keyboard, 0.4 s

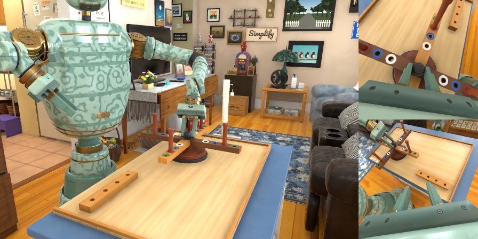R -315 197 796, 65 74 17, 26 0 -97, 42. L 37 353 1042, -15 81 -56, -97 0 26, 31. Base. Camera 1230, 0 27 96, 100 -1 0

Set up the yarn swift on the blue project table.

L> f7 s1 x10
